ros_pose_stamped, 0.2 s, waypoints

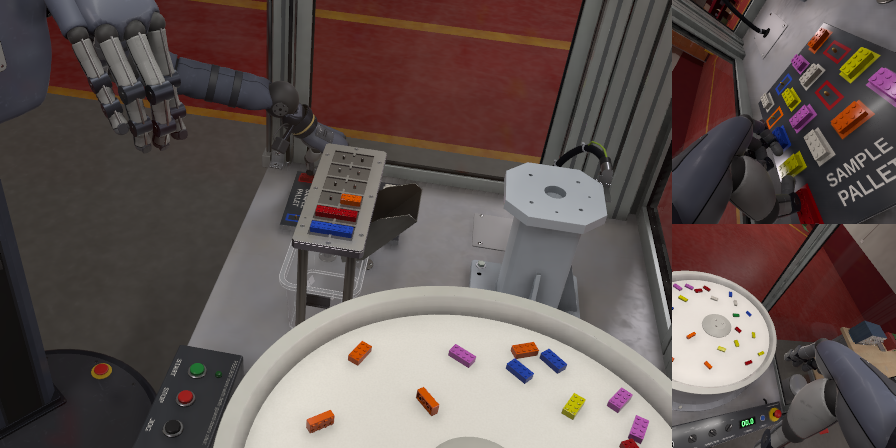R 611 -11 1379, 0 0 -100, 100 0 0, 96, tips 15 -12 123, 21 106 124, 4 106 125, -13 107 122, -28 104 102. L 155 675 741, -14 17 -98, -78 -63 1, 14, tips 17 -27 109, 16 -70 110, 6 -43 74, -10 -40 66, -22 -39 60. Base. Camera 1146 -297 1721, -55 56 -62, 68 73 6
right_pose: {position: {x: 0.6111, y: -0.0112, z: 1.3787}, orientation: {x: -0.707, y: -0.707, z: 0.000, w: 0.000}}
right_gripper: {position: 0.0960}
right_thumb: {thumb_x: 0.0149, thumb_y: -0.0120, thumb_z: 0.1231}
right_index: {index_x: 0.0211, index_y: 0.1056, index_z: 0.1242}
right_middle: {middle_x: 0.0040, middle_y: 0.1063, middle_z: 0.1253}
right_ring: {ring_x: -0.0125, ring_y: 0.1067, ring_z: 0.1216}
right_little: {little_x: -0.0281, little_y: 0.1043, little_z: 0.1022}
left_pose: {position: {x: 0.1549, y: 0.6747, z: 0.7409}, orientation: {x: -0.896, y: 0.430, z: 0.099, w: 0.045}}
left_gripper: {position: 0.0145}
left_thumb: {thumb_x: 0.0174, thumb_y: -0.0274, thumb_z: 0.1085}
left_index: {index_x: 0.0164, index_y: -0.0703, index_z: 0.1104}
left_middle: {middle_x: 0.0064, middle_y: -0.0434, middle_z: 0.0745}
left_ring: {ring_x: -0.0098, ring_y: -0.0400, ring_z: 0.0657}
left_little: {little_x: -0.0215, little_y: -0.0388, little_z: 0.0595}
base: {forward: 0.0000, left: 0.0000, turn_left: 0.000}

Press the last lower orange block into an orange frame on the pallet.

right_pose: {position: {x: 0.6107, y: -0.0108, z: 1.3793}, orientation: {x: -0.707, y: -0.707, z: 0.000, w: 0.000}}
left_pose: {position: {x: 0.1550, y: 0.6749, z: 0.7596}, orientation: {x: -0.896, y: 0.429, z: 0.100, w: 0.045}}
left_gripper: {position: 0.0161}
left_thumb: {thumb_x: 0.0174, thumb_y: -0.0264, thumb_z: 0.1076}
left_index: {index_x: 0.0174, index_y: -0.0673, index_z: 0.1084}
left_ring: {ring_x: -0.0099, ring_y: -0.0400, ring_z: 0.0658}
left_little: {little_x: -0.0213, little_y: -0.0389, little_z: 0.0596}
base: {forward: 0.0001, left: 0.0000, turn_left: 0.000}
